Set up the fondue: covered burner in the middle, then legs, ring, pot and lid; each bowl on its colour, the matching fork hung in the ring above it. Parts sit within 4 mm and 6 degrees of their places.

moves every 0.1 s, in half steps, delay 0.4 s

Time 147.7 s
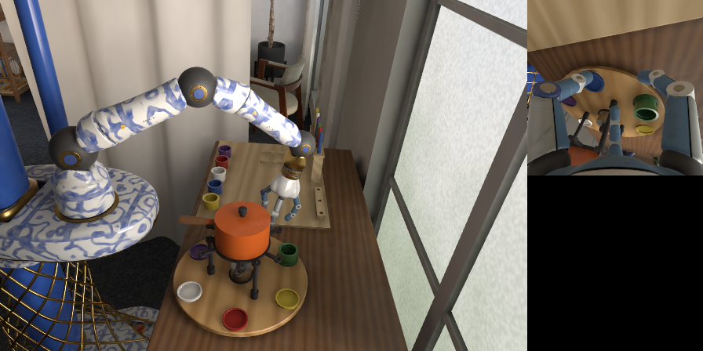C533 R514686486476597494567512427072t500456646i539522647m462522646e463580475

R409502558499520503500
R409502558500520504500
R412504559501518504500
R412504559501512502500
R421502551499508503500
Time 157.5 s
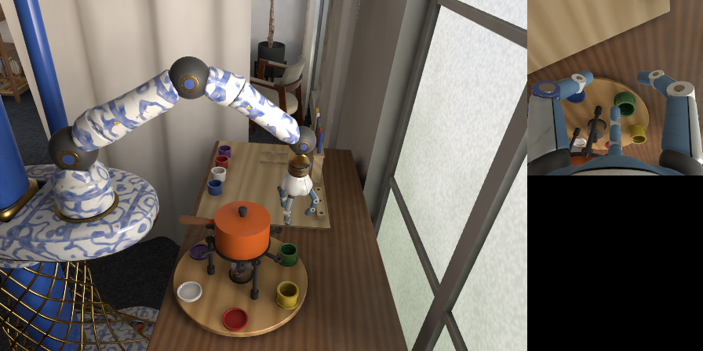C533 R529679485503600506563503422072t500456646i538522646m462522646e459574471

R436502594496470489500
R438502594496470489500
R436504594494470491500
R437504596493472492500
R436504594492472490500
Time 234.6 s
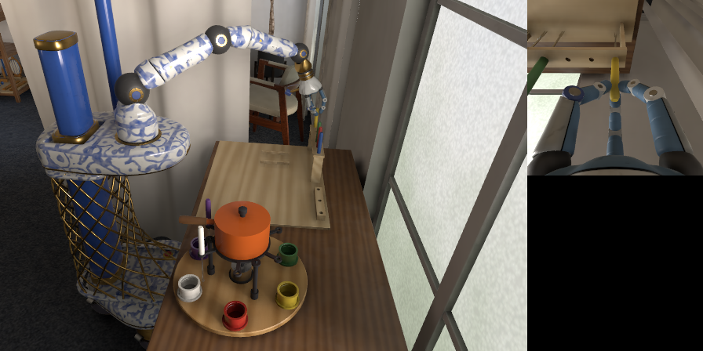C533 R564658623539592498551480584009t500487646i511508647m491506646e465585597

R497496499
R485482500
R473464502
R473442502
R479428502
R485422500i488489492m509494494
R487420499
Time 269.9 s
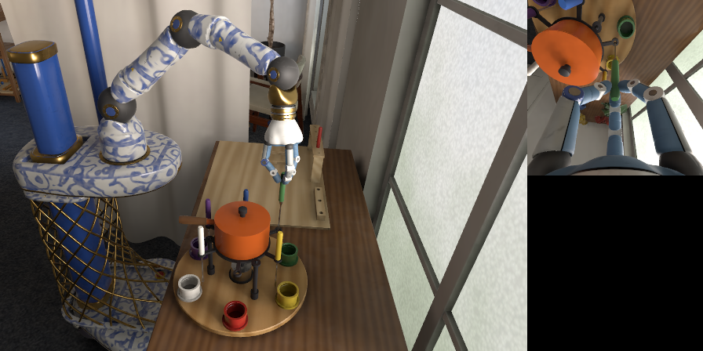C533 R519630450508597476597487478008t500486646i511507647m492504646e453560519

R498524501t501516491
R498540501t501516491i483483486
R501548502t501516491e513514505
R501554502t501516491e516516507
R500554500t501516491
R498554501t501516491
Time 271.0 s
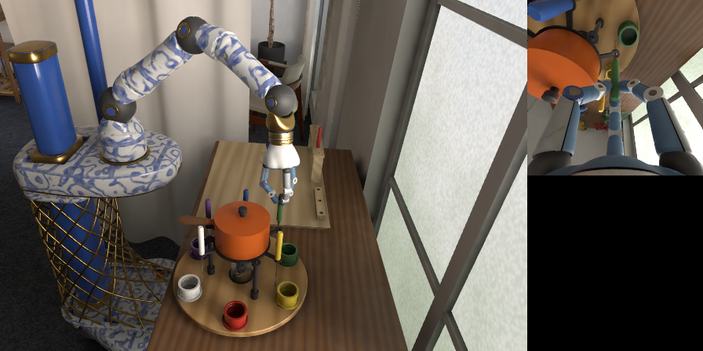C533 R519649451508597476597487478008t500486646i511507646m492505646e458565519

Rt501516491m508495495
Rt501516491i484483487
Rt501516491
Rt501509496i490491494m504497498
Rt500501500i499499500m501500500
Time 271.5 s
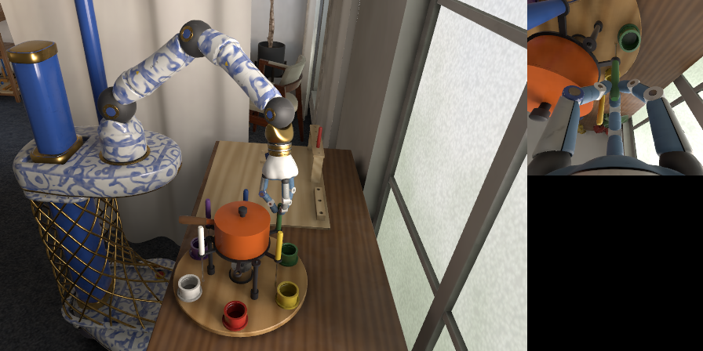C533 R519654451508597476597487478008t500486646i511506646m492504646e459566519

Rt500499500i501500500m499500500
Rt500499500i501500500m499501500
Rt500498499i501500499m498501499
Rt500498499i502501499m498501499
Rt500498499i502501499m498501500
hold
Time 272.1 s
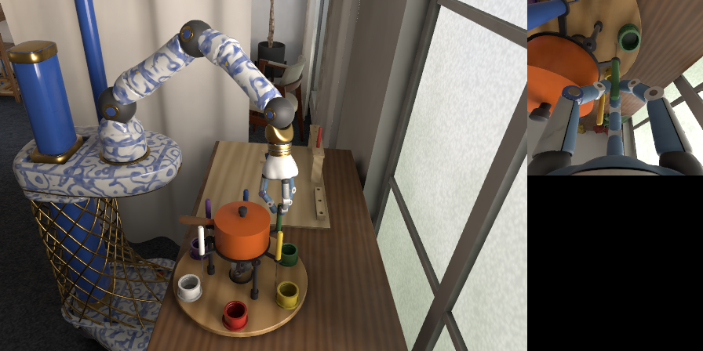C533 R519654451508597476597487478012t500484647i513508647m490505646e459566519

R500488500t500496500i505502500m493504501
R500466500m493504501
R505450511500498500500
R509454533500496500500
R516466560501492502500
R523476588503484501500t500500501m499501500
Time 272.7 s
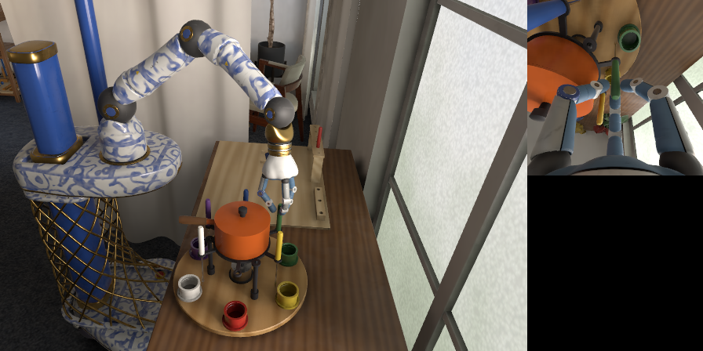C533 R519653451508597476597487478020t500480646i516509646m486508646e458565519

R531484602502474499500
R536492609501466497500e483482544
R536498610504462498500e486488540
R538502610504462498500
R539500605501462497500
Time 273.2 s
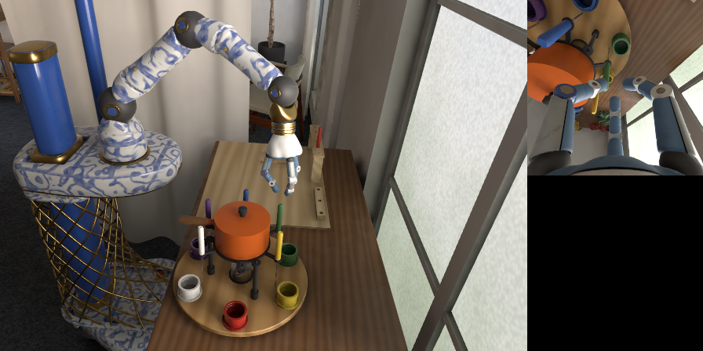C533 R523643465510597477598487487027t500478646i519510646m482510647e453560527

R537500608500462496500
R537502608500462496500
R536502609500462496500
R537500608498462494500
R536500609498464494500
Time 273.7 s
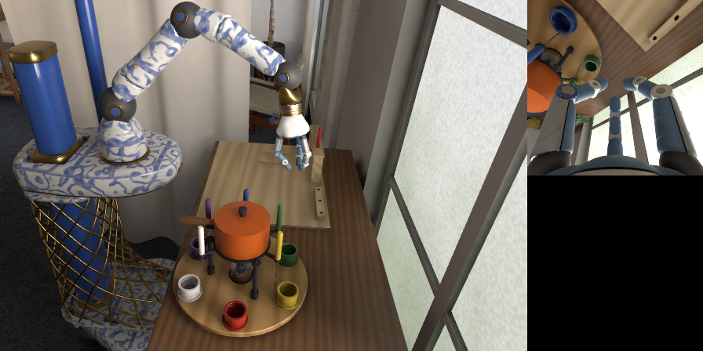C533 R533643494519597483597485520027t500479647i519510646m481511647e450557537

R536500609498464494500
R537502608497462493500
R537500608497462493500e507516534
R536500610495462493500
R536502609494466491500
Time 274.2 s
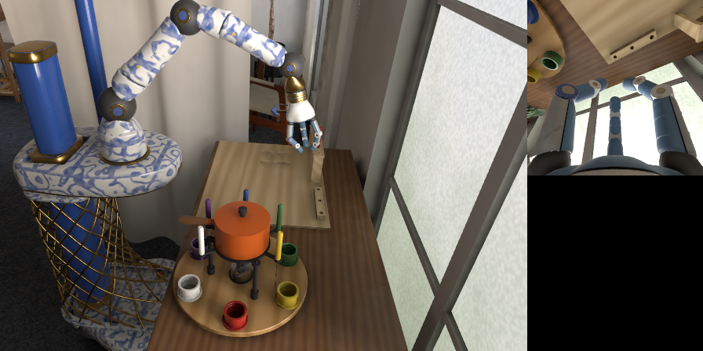C533 R543643523527596489584482552027t500479647i519510646m481511647e449558544

R537504608494468491500
R539506607497474493500
R540510604498482494500
R538516593498490496500
R532518573
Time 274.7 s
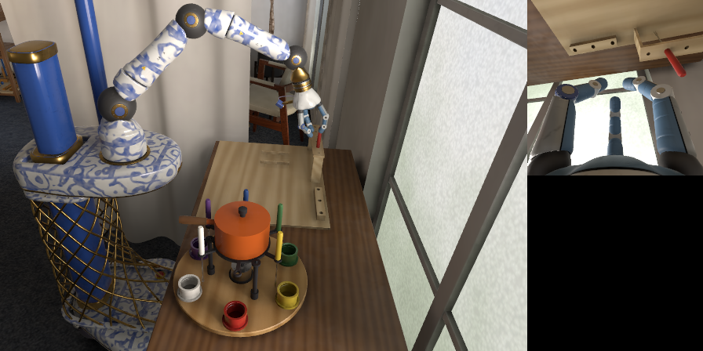C533 R552643552536593495561481577027t500479647i519510646m481511647e452564553

R521516547
R510508520
hold
hold
R500520500
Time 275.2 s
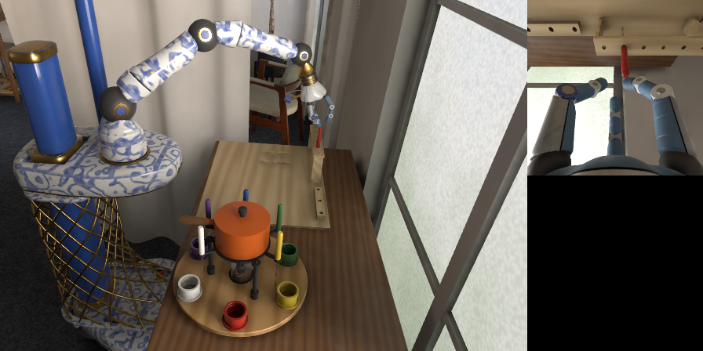C533 R562647576539592497551481584027t500479647i519510646m481511647e459577561

R499542503t500504500i498499500m502499500
R499550503t500506500i496498500m504497500
R498544501t500506500
R497528499t500506500i496498500m504497500
Rt500506500i496498500m505498500
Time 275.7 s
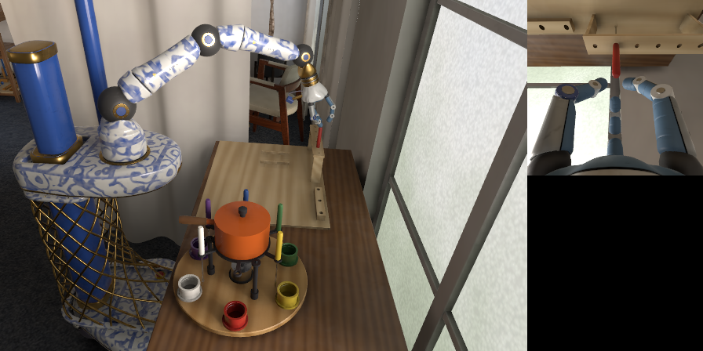C533 R562650577539592498551480584027t500479647i519510646m481511647e460579561

Rt500506500i496498500m505498500
Rt500500499i501500500m505498500
Ri501500499m505497500
Rt500504499i497498499m502499499
Rt500510496i489494495m507496495
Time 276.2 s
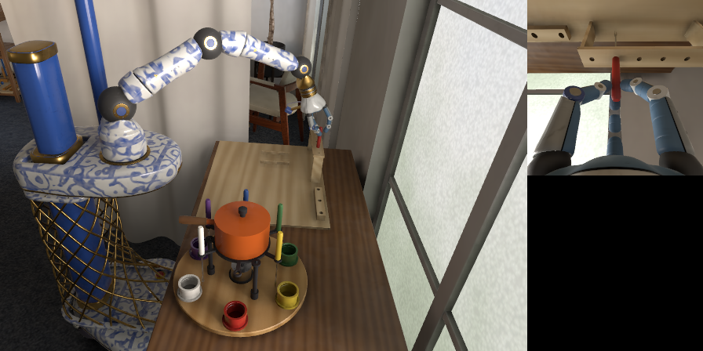C533 R562658578539592498551480584014t500487647i514509647m487507647e461580562

Rt500514494i484490492m513493491
Rm513492491
hold
Rm512493493
hold
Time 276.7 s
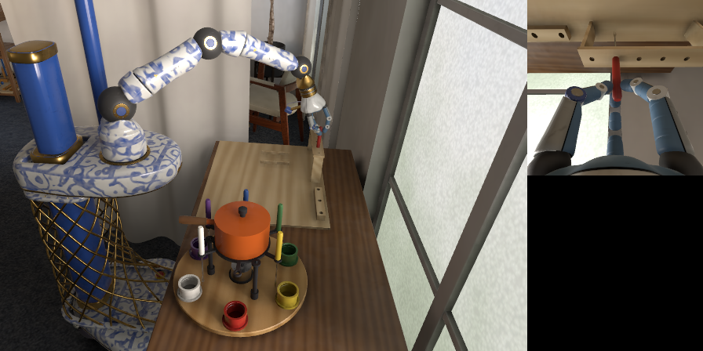C533 R562658578539592498551480584010t500489647i514509647m490506646e461580562

hold
R486480502
R471456503
R468432502t500512494i484489490m512493492
R478422500
R485416500m512494493
R486414502i485489491m510495494e478474498
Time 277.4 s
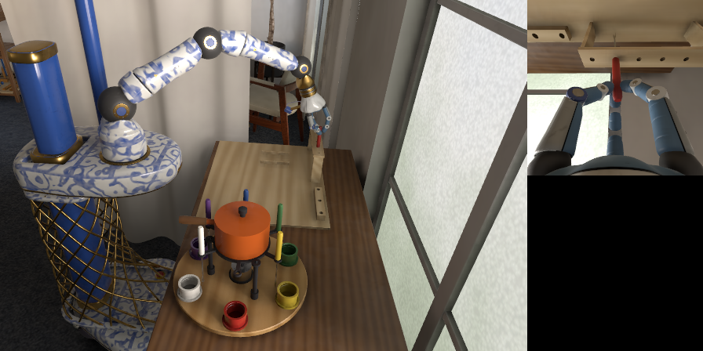C533 R560655578539592498551480584008t500490646i514509647m491505646e458576562

R486412502
R487416501i484489491m511494494
R487428490i485489491m510495494
R485450478t500513493i483488489m512494493
R478464451t500512494i485489491m511495494
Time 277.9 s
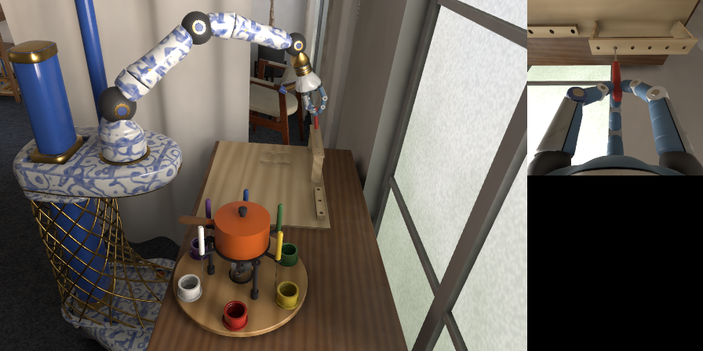C533 R555634578540592498551480584008t500490646i514509647m492505645e451567561

R470474421501498502500
R464480402m510495494
R462482397499498503500
R461482395499498503500t500513493i482488489m512494493
R463482392500498504500t500514493i481487488m514493492
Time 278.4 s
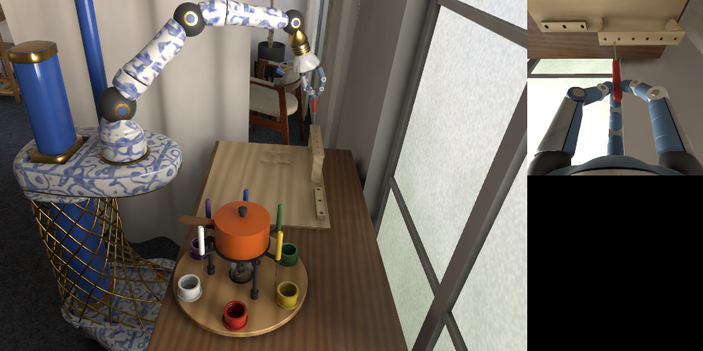C533 R550619571539592498551480584008t500490646i514509647m492506646e445558555

R463482394500498504500t500513493i483488489m512494493
R463484394498496505500t500514492i481487487m514493492
R461482395t500511494i484488490m510495495e476482467
R461482395500496504500e478484468
R464482396500496504500t500512494m511495494
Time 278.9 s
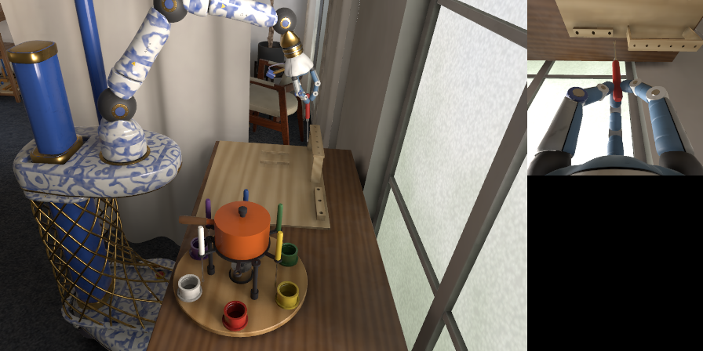C533 R541615543538593499549481585008t500490646i513509647m492506646e435548541

R465482393500498504500t500511494m510495494
R463482394500498504500
R463484394
R463484394499496503500
R463484394500496504500
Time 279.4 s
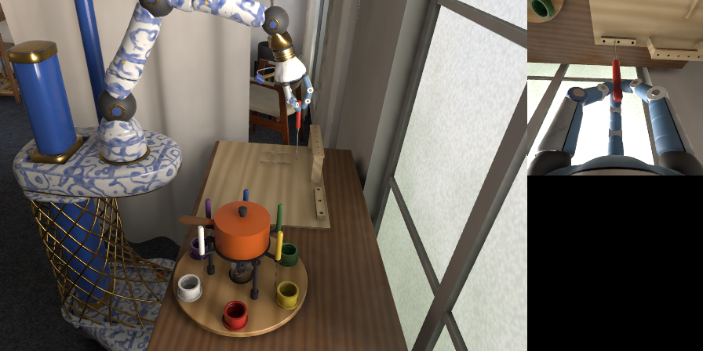C533 R531610516535594500547483587008t500490646i513510647m491506646e430544532

R463484394500496504500
R463484394m510496495
R463484394499498503500
R463486394500496504500
R463486394
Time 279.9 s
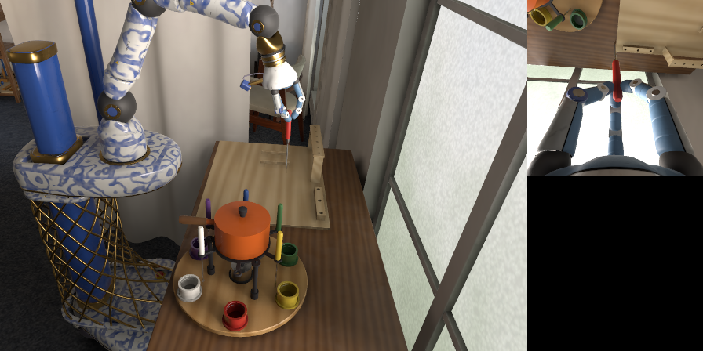C533 R521606488532595501545484588008t500490646i513509647m491506646e429543523

R463484394499498503500e523522456
R461482395499498503500e525526451
R464482396499496503500
R461484395500496504500t500512493i483488489
R461488395t499513493i482487488m511495494
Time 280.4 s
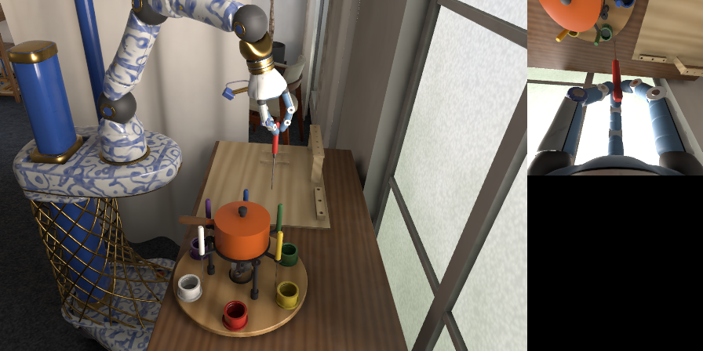C533 R512602460529596502542485589008t500490646i513510647m491506646e433547511

R462498397499496503500t499515492i480486487m513494493
R465512398499496503500t499516491i479485485m515493491
R468538410501496502500i479485486
R474562426501498502500m515493492
R479582448t499513493i482486488m512495494
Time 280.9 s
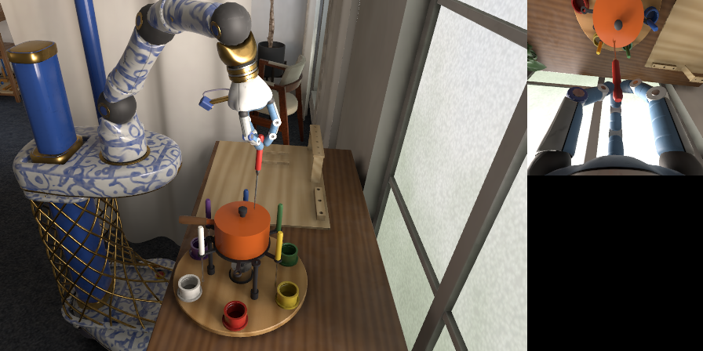C533 R501598432526596502540487591008t500491646i513510647m491506646e439558492

R485594467498500501500t499511494i484488490m509496495
R490586487t499513493i482487488m511495494
R494562496t499514492i480486486m513494492
R498532501t499516491i478484485m515493491
Rt499516491i479485485
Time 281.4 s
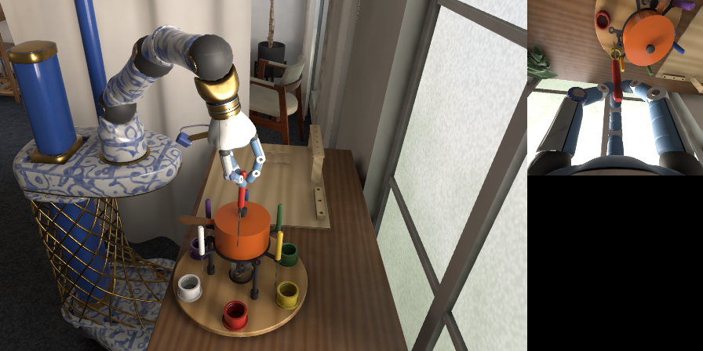C533 R494613412524597503538487592008t500491646i513510647m492506646e439568479

Rt499511494i484488490m509496495
Rt499511494
Rt499511494
R499502498503500497500t499511494i483487489
R501506497506500493500
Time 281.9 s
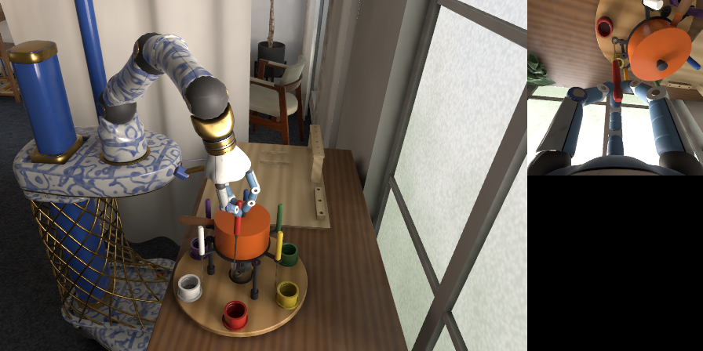C533 R493624411524597503538488592008t500491646i513510647m492506646e439567481

R501510497504500494500
R502510499e505502502
R501510502
R501510502
R500510500
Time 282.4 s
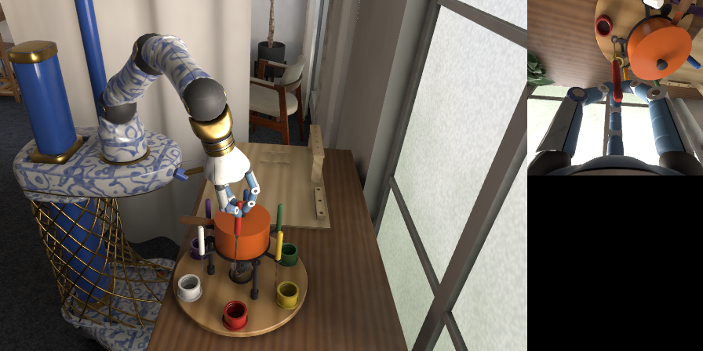C533 R493625411527596505538485591008t500491646i513510647m491506646e439567480

R500508500
R500508500
R500510500
R500510500
R500508500
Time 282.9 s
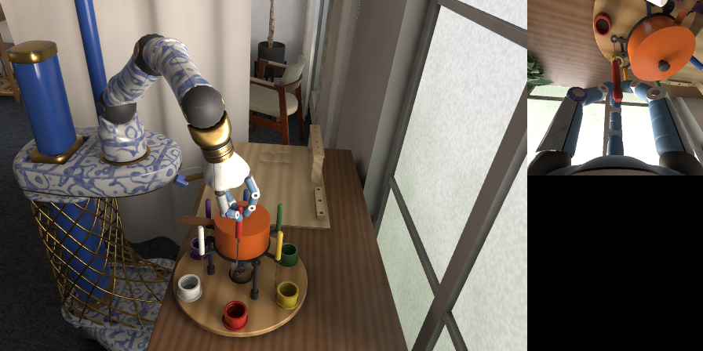C533 R494628411528596505537484591008t500491646i513510647m491506646e440567480

R498506501
hold
hold
hold
R500516500
